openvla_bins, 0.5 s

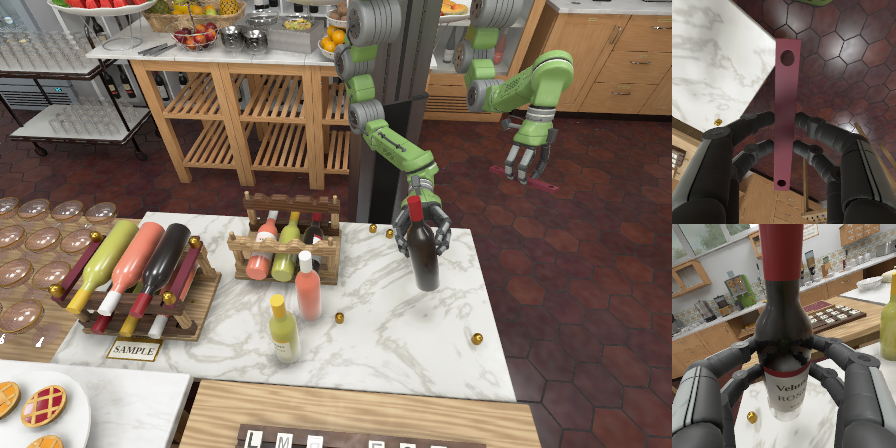R 189 49 742, -13 79 -60, -94 9 33, 49, tips 18 -32 145, 18 33 146, -18 34 146, -18 -32 146. L 494 -126 899, 2 86 51, 85 -29 45, 19, tips 18 18 144, 18 -17 145, -18 -18 145, -18 18 145. Base. Camera 809, 0 -69 -73

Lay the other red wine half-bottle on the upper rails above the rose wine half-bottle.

83 82 106 107 197 130 69 128 128 128 128 128 128 128 128 128 128 128 128 128 128 128 128 128 128 9 128 127 128 128 128 128 128 128 128 128 128 128 128 128 128
